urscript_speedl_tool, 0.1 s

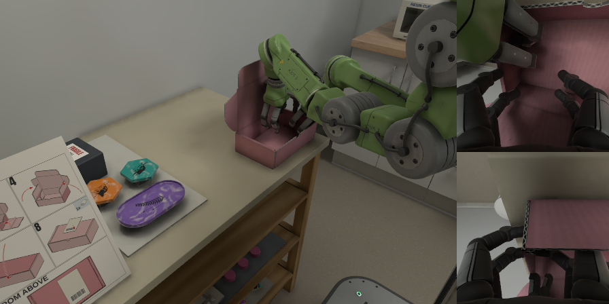R 240 584 999, -31 90 32, -66 4 -75, 8, tips 18 -13 129, 18 11 125, -18 9 131, -18 -12 129. L 173 542 982, 18 94 28, -63 33 -71, 85, tips 18 47 147, 18 -54 146, -18 -29 145, -18 47 147. Base. Camera 603, 1 57 82, 100 -1 0

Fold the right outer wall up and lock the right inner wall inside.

speedl(in_tool([0.000, 0.000, 0.000, 0.00, 0.00, 0.00]), a=5) # right
rq_move(255) # right
set_thumb([0.000, 0.015, -0.005]) # right
set_index([0.000, -0.026, -0.012]) # right
set_middle([0.000, -0.015, -0.010]) # right
set_ring([0.000, 0.027, -0.015]) # right
speedl(in_tool([0.000, -0.038, -0.041, 0.00, 0.00, 0.00]), a=5) # left
rq_move(169) # left
set_thumb([0.000, 0.000, 0.000]) # left
set_index([0.000, 0.012, -0.006]) # left
set_middle([0.000, -0.034, -0.002]) # left
set_ring([0.000, 0.000, 0.000]) # left
set_base([0.000, 0.000, 0.00])
